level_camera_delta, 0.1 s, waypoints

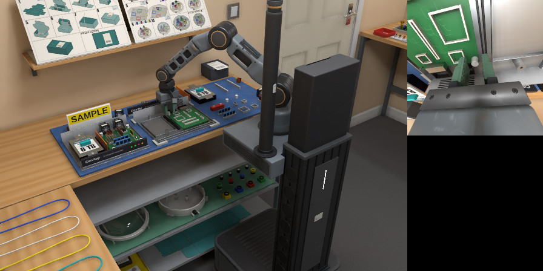R -187 898 1705, 0 100 0, -84 0 -54, 28. Base. Camera 1810, -1 52 85, 100 2 0

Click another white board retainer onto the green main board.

R509487506 B500500499
